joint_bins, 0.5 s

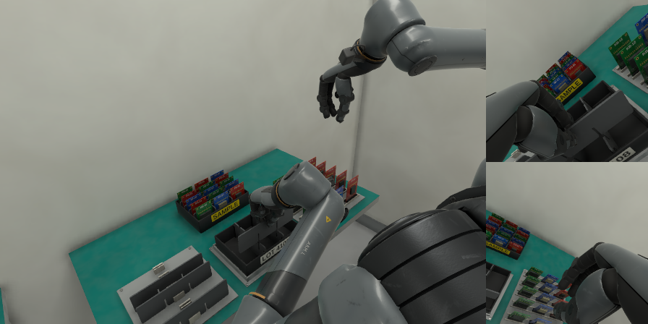R joints 79 56 -56 130 64 -98 86, 504 -33 366, 0 0 -100, 100 0 0, 17, tips 17 30 124, 25 64 125, 6 64 124, -13 40 67. L joints 18 38 -46 122 -2 -90 69, 523 140 111, 9 8 -99, -97 -22 -11, 0, tips 17 -41 123, 24 -54 124, 6 -54 124, -14 -43 57. Torso joints 691. Camera 1 404 643, 79 -32 -52, -42 -90 -9

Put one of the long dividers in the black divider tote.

128 128 128 128 128 128 128 47 128 128 128 128 128 128 128 128 128 128 128 128 125 126 125 121 123 135 131 0 128 128 128 128 128 128 128 128 128 128 128 128 128
